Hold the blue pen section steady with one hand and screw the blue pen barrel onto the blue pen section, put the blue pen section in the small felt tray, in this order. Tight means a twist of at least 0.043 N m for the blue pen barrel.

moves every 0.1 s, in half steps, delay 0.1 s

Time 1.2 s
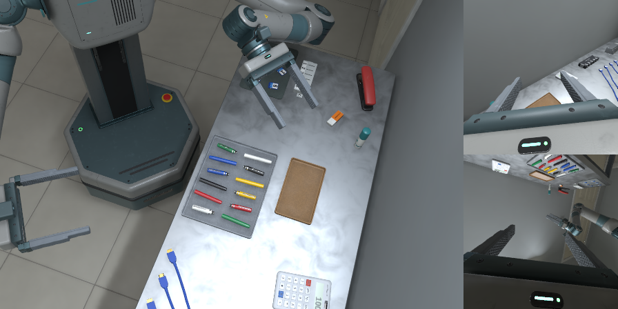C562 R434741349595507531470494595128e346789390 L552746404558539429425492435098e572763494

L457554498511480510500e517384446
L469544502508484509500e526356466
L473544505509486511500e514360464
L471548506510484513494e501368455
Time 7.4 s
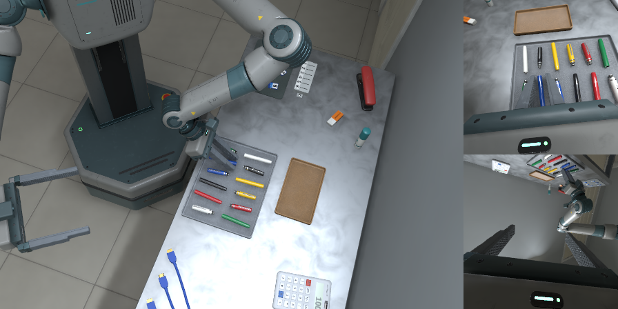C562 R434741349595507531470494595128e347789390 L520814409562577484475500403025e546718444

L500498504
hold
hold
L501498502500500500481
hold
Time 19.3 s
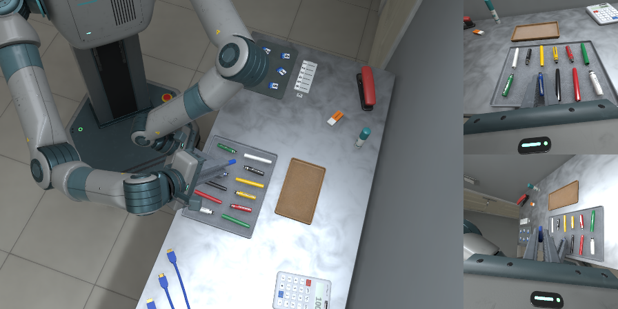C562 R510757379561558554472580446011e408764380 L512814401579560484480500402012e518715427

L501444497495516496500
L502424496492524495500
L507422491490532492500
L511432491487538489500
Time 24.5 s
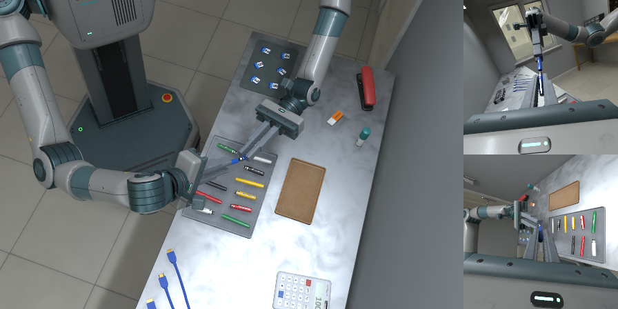C562 R512758381561558554472580446011e409764381 L524768391437501423425521562012e584722514

R500500504
hold
hold
hold
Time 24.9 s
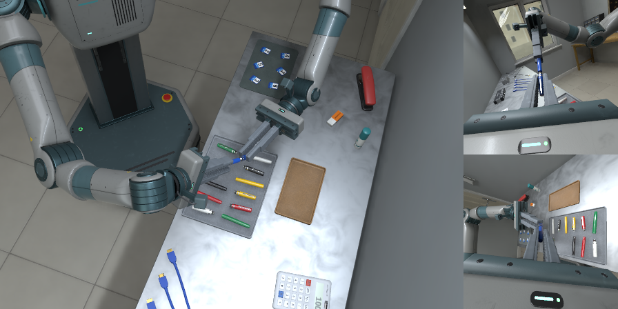C562 R513758381561558554472580446011e409764381 L524768391437502423425521562012e584722514

hold
hold
hold
R496498500
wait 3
R499498503
R500500504
R503502505
hold
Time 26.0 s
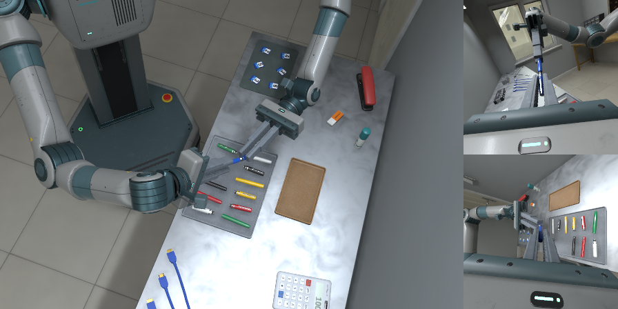C562 R513759381561558554472580446011e409765381 L524768391437502423425521562012e584722514

R500502504
R500502504
R501502506
R503502505
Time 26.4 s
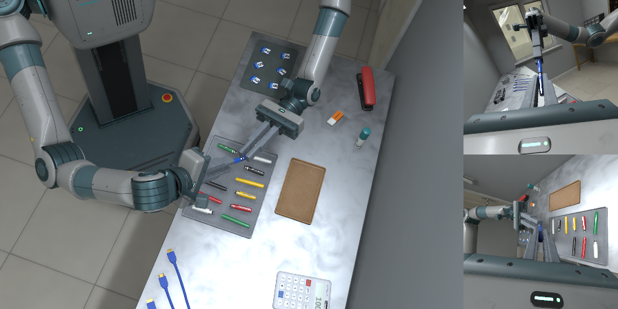C562 R514759382561558554472580446012e410765381 L523768391436502423425521562012e584722514

R503502505
R497498502
L496496500
hold
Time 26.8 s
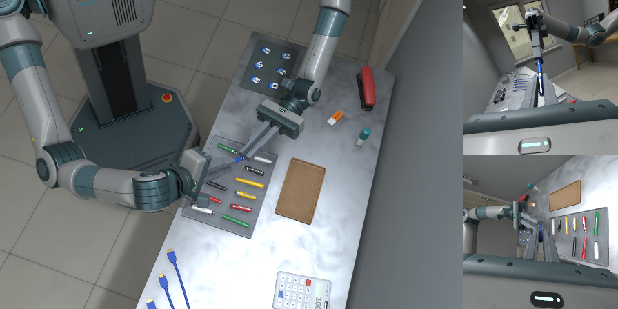C562 R514759382561558554472580446011e410765381 L524768391436502423425522562012e584722514

hold
hold
hold
R498498501525524522500
R498498501552550546500
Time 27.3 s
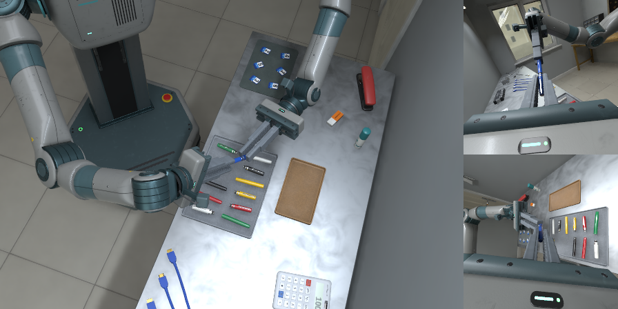C562 R514759382561558554472580447011e410765381 L524768391436502423425522562012e584722514

R498498501574570566500
R497498502581576571500
R497498502582578572500e508500502
R497498502582578572500
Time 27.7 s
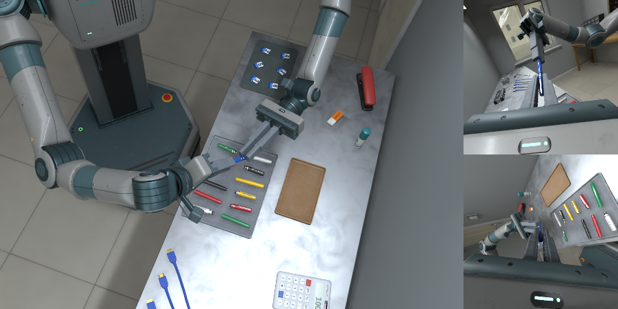C562 R514759382561558554432573499011e409765381 L524768391436501423425521562012e584723514

R498498501582578572500
R498498501581578571500
R498498501582578572500
R498498501582578572500e506500503
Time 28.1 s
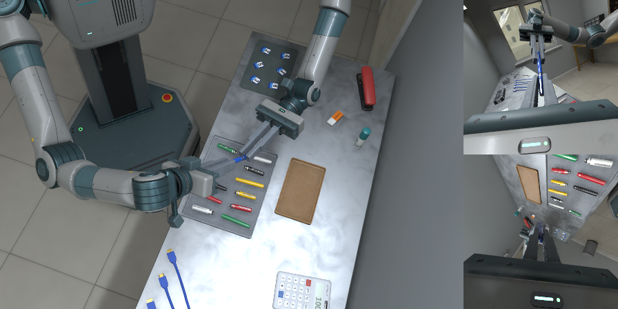C562 R514760382561558554423526559011e409765381 L524768391437501423425521562012e584723514

R498496501582578572500
R498498501582578572500
R498498501582578572500
R498498501582578572500e506500503
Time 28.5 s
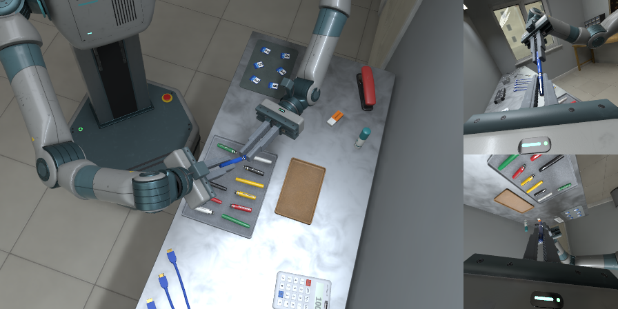C562 R514760382561558554460463584011e410765381 L524768391437501422424521562012e584723514

R498498501580578573500
R498498501579578572500
R498498501581578571500
R497498499582578572500e504502502
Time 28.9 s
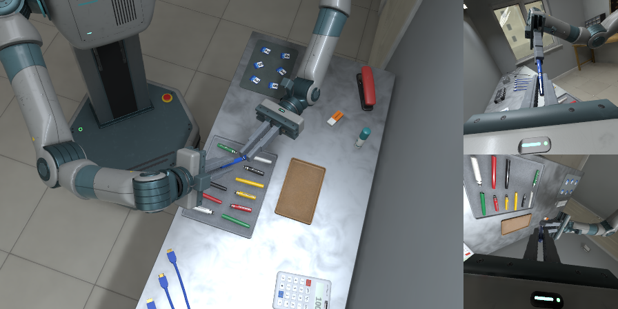C562 R514759382561558554520423560011e410765382 L524768391437501422424521562012e584723514

R497498499582578572500
R497498499582578572500
R497498499580578573500
R497498499582578572500e506500503
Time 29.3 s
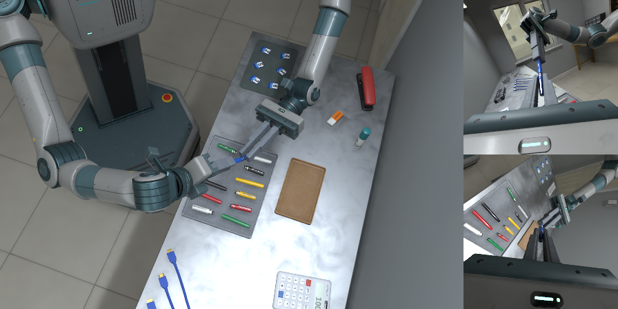C562 R514759382561557555568427501011e410765382 L524768391437502422424521562012e584723514

R497498499582578572500
R497500499582580572500
R497498499580578573500
R497498499582578572500e506502503
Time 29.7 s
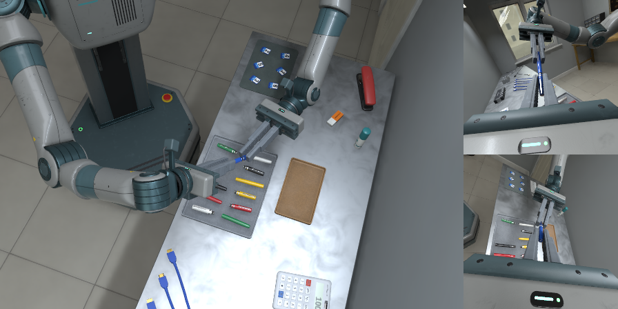C562 R514759382561558554577475441011e411766382 L524769391437502423425521562012e584722514

R497498499582578572500
R498500501578574570500
R498500501555554549500
R497498502530530527500
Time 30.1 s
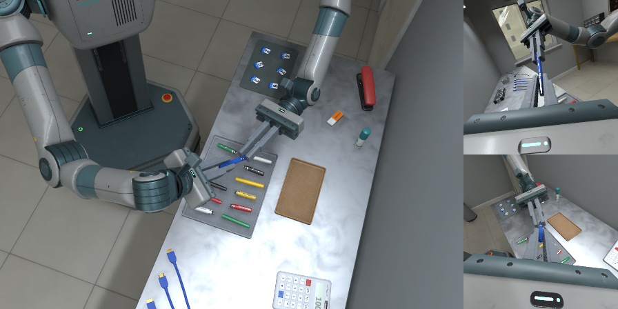C562 R514759382561558555541536416011e411766382 L524768391437502423425522562012e584722514

hold
hold
hold
hold
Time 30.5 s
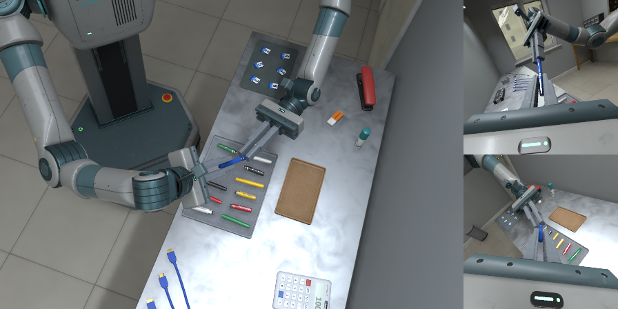C562 R514759382561558554531545416011e411766382 L524768391436502423425522562012e584722514

R498500501500500500515
R498500501500500500509
hold
hold
R497496502485486486500
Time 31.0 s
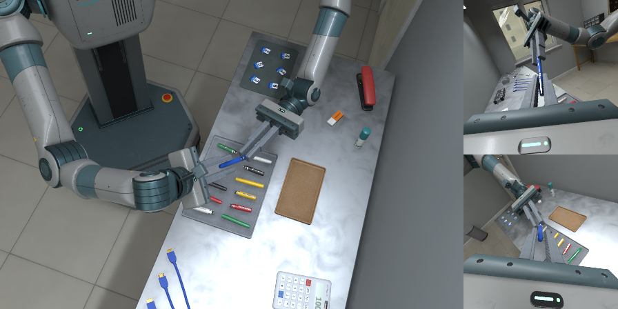C562 R514760382561558554531545417020e411766382 L524768391437501423425521562012e584723514

R497496502457460463500
R496496500432436440500e503498501
R496498500418424428500
R498498501413420424500
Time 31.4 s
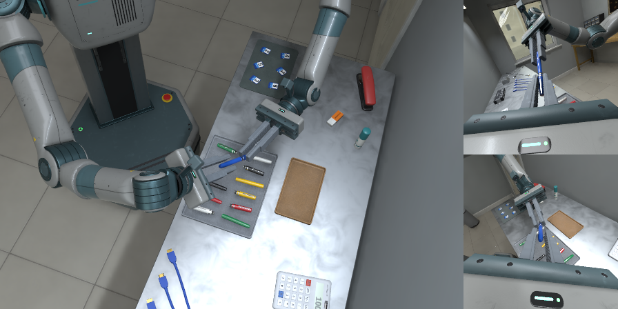C562 R514759382561558554558514420020e411766382 L524768391437502423425521562012e584723514

R498498501413418424500
R497496502413418424500
R496496500413418424500e503498501
R496498500413418424500
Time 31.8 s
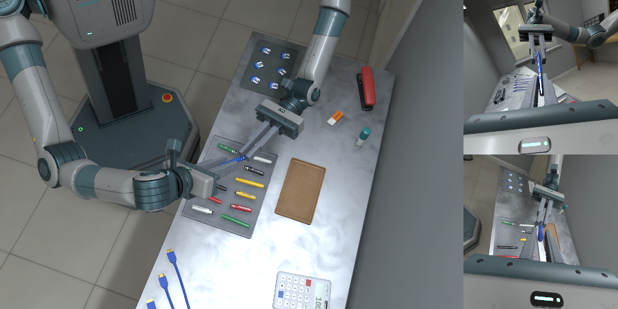C562 R514760382561558554579450464020e410765382 L524768391437502423425521562012e584723514

R498498501413418424500
R498498501413418424500
R497498502412418422500
R497498502412418422500e503500501
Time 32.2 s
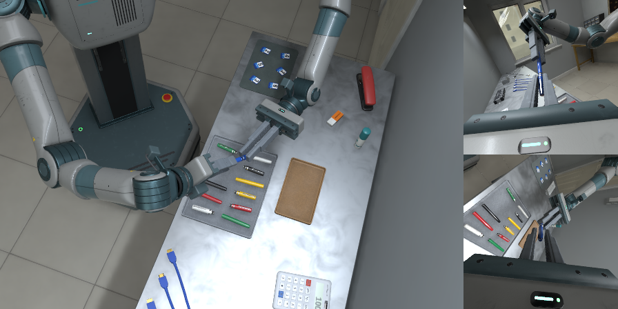C562 R514759382561558554549419532020e410765381 L524768391437502423425521562012e584723514

R497498502413418424500
R498498501413418424500
R498498501413418424500
R496498500413418424500e503498501
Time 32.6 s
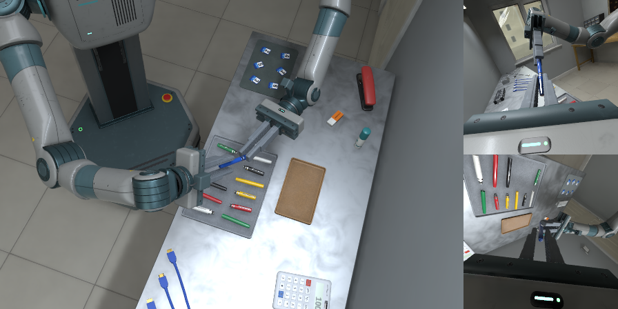C562 R514760382561558554487440579020e410765381 L524768391437502423425521562012e584723514

R496498500413418424500
R497498502413418424500
R498498501413416424500
R498498501413416424500
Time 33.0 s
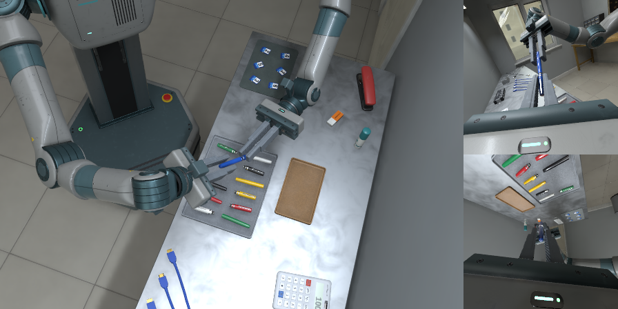C562 R514760382561558554434501575020e409765381 L524768391437502423425521562012e584722514

R498496501413418424500e505498501
R497498502415418423500
R497498502415418423500
R497498502413418424500
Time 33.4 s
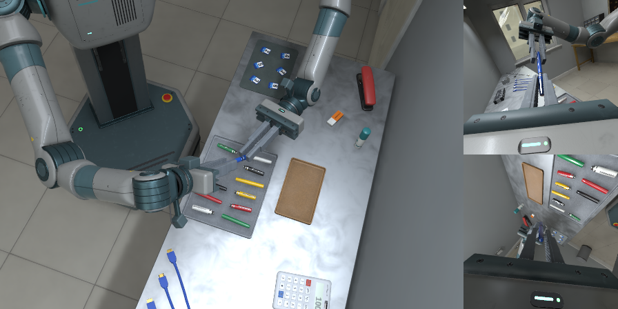C562 R514760382561558554424561521020e410765381 L524768391436502423425521562012e584722514

R497498502412418422500
R497496502427432436500e505498501
R498496501455458459500
hold
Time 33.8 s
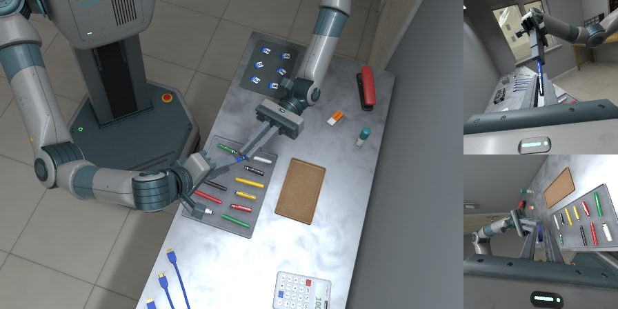C562 R514760382561558554459582459020e409765381 L524768391436502423425521562012e584722514

R498498501
R496498500497500499487
R496498500500500500500
hold
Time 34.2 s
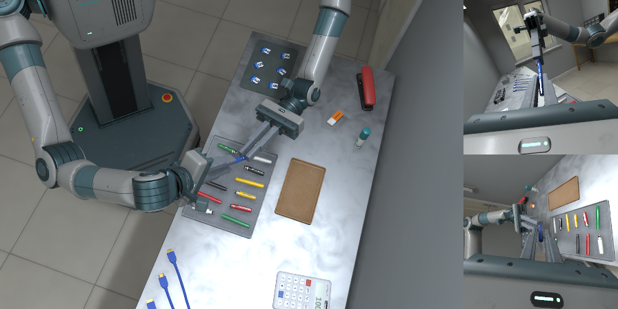C562 R514759382561558554465581453011e409765381 L524768391436501423425521562012e584722514

hold
R497498502515514514500
R497498502541540538500
R497498502566562561500
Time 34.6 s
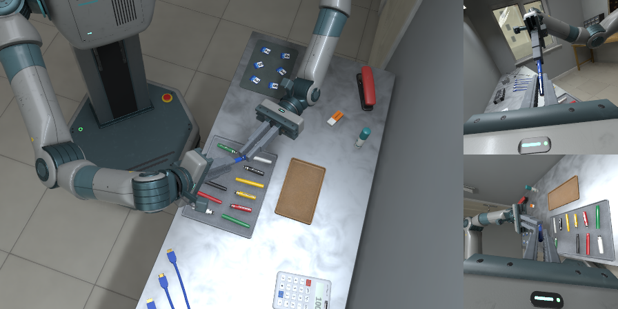C562 R514760382561557554460582459012e409765381 L524768391436502423425521562012e584722514

R497498502581576571500e507498500
R497498502586580575500
R497498502587582576500
R498498501587582576500
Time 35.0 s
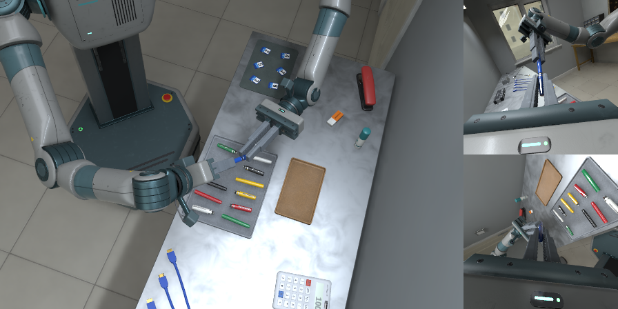C562 R514760382561558554424562520012e409765381 L524768391436501423425521562012e584722514

R498498501587582576500e506500503
R498498501587582576500
R497496502587582576500
R497496502587582576500
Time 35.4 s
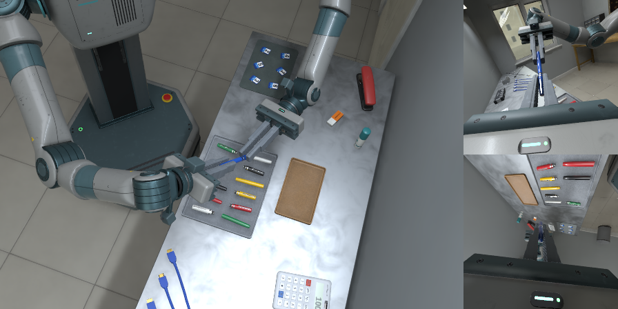C562 R514760382561558554432502574012e410765381 L524768391437501423424521562012e584723514

R497498502586582575500e504502502
R498498501586582575500
R498498501587584576500
R498498501587584576500e506502503
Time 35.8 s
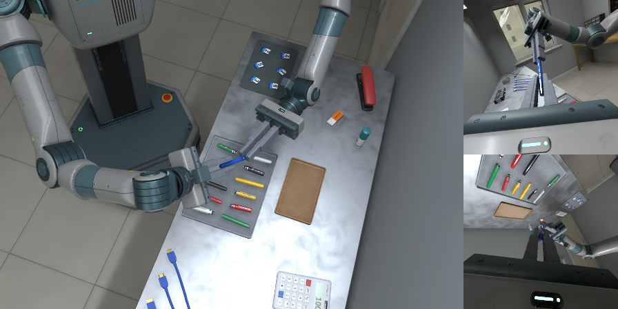C562 R514760382561558554485441580012e410765381 L524768391437502422424521562012e584723514

R497498499587584576500
R497498499586584575500
R497498499587582576500
R497498499587582576500e504500502
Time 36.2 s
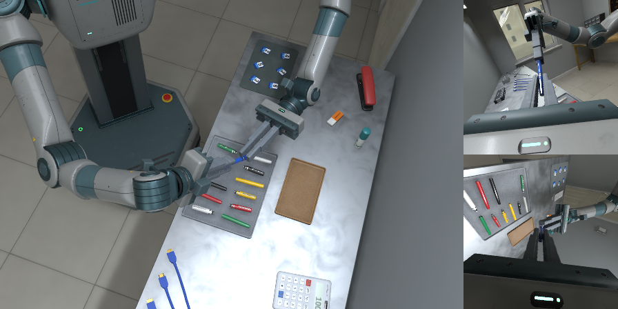C562 R514760382561558554547418533012e410766382 L524768391437502422424521562012e584723514

R497498499587582576500
R498498501585584577500
R497498499585584577500e506502503
R497498499585582577500
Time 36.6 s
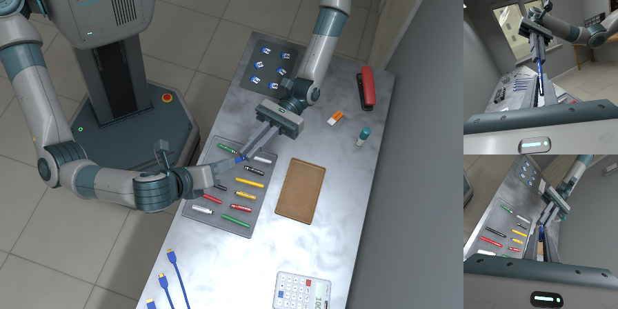C562 R514760382561558554579449465012e411766382 L524768391437502422425521562012e584722514

R497498499587582576500
R497498499587582576500
R498498501587582576500
R497498502572568562500e505502504
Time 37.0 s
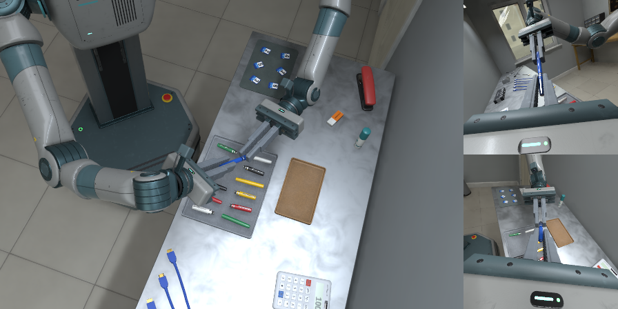C562 R514760382561558555559513420012e411766382 L524768391437502423425521562012e584722514

R497498502544544539500
hold
hold
hold
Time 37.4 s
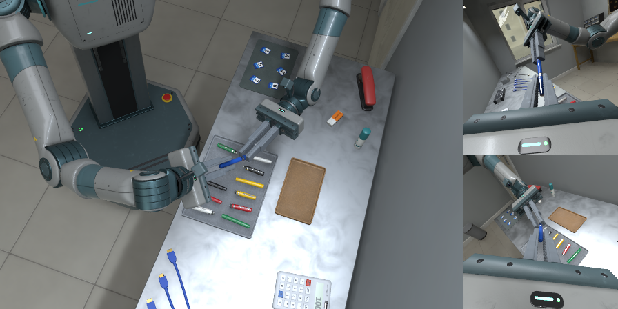C562 R514760382561558554532545416012e411766383 L524768391436502423425522562012e584722513

hold
R497498499500500500514
R497498499500500500509
hold
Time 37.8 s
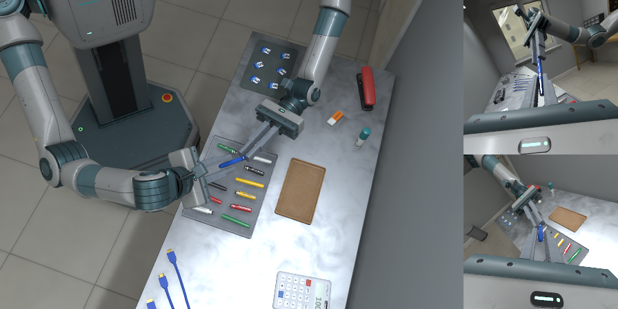C562 R514760382561558554531545416024e411766383 L524768391436502423425522562012e584722514

hold
R497498502495496496500
R497498502471474475500
R497498502444448449500
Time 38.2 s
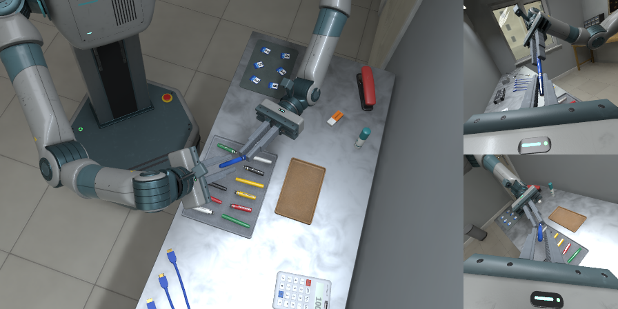C562 R514760382561558554536540416021e411766382 L524768391437502423425521562012e584722514

R497498502423428432500
R498498501416420424500e504498500
R498496501413418424500
R498496501413418424500
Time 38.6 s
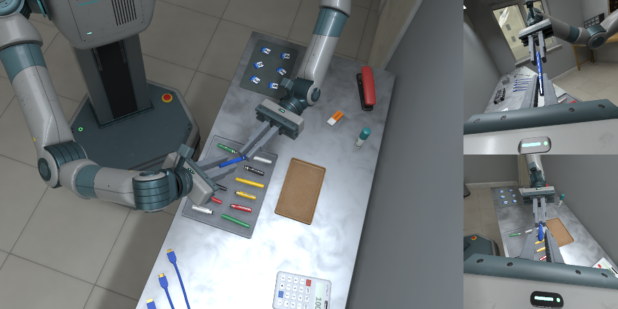C562 R514760382561558554575481437021e411766382 L524768391437502423425521562012e584723514

R497496502413418424500
R496498500413418424500
R496498500413418424500e503498501
R496498500413418424500
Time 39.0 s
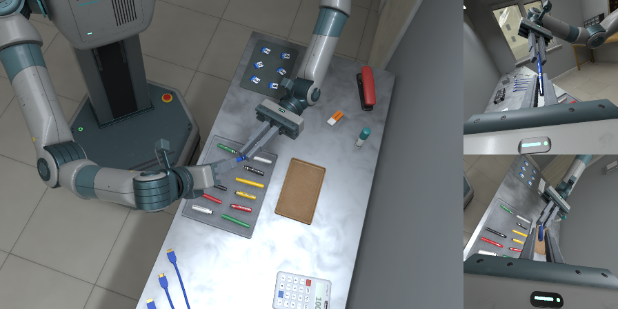C562 R514760382561558554570429498021e410765382 L524768391437502423425521562012e584723514

R497498502415418423500
R498498501415418423500
R498498501414418421500
R498498501412418422500e501500502
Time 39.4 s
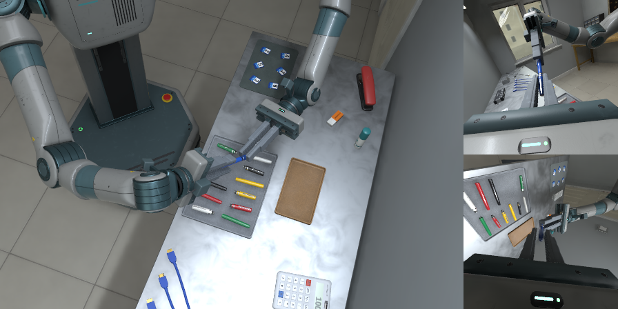C562 R514760382561558555519423560021e410765381 L524768391437502423425521562012e584723514

R497498502412418422500
R497498502413418424500
R497498502413418424500
R497496499413418424500e504500502
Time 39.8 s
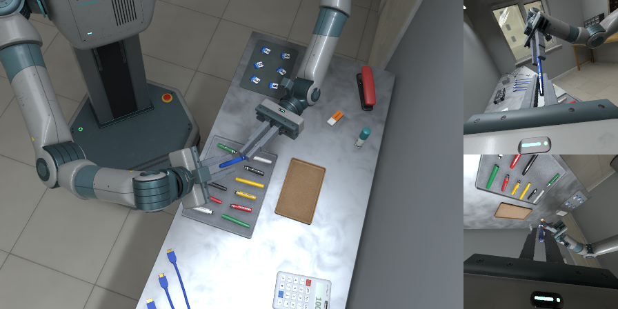C562 R514760382561558554456468584021e410765381 L524768391437502423425521562012e584722514

R498496501415418423500
R498498501415418423500
R497498502413418424500
R496498500413418424500
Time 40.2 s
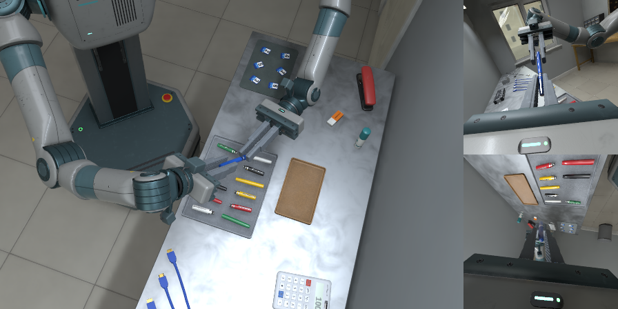C562 R514760382561558554422533552021e410765381 L524768391436502423425521562012e584723514

R497496502413418424500
R497498502413418424500e504500502
R497498502412418422500
R497498502417422426500
